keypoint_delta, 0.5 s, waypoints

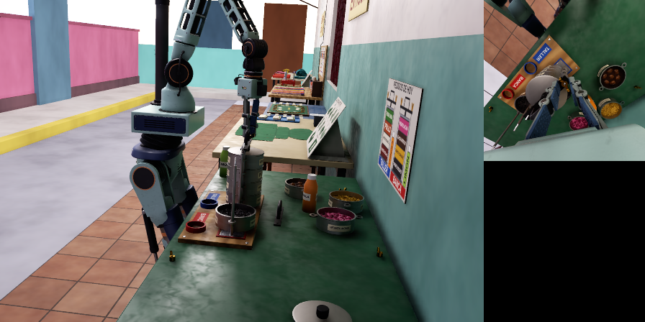R 43 288 1549, -1 100 1, 60 0 80, 24. Base. Camera 548, 1 25 97, 100 -5 0

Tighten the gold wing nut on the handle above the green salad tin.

R500481501545500489454500507 B500500500
